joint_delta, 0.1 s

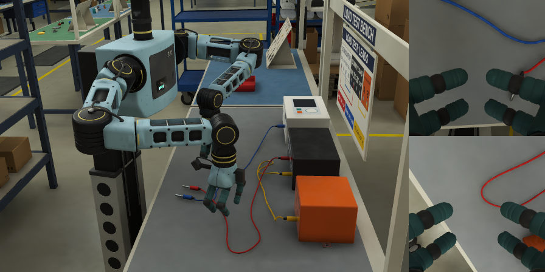R joints 57 76 -62 105 -99 87 127, 439 -385 141, 0 0 -100, 16 99 0, 44, tips 19 -30 114, 19 30 114, -19 30 115, -19 -30 114. L joints 85 16 -110 121 -105 75 26, 277 -4 82, 0 0 -100, 13 -99 0, 16, tips 19 16 109, 19 -16 109, -19 -16 109, -19 16 109. Torso joints 812. Base. Camera 734 -1328 776, -31 86 -40, 94 33 -4

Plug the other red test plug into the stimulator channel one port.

R501499500502499502503499t500500500i500500500m500500500r500500500 L500503499503499499500500t500499499i500501500m500500500r500500500 B505463484
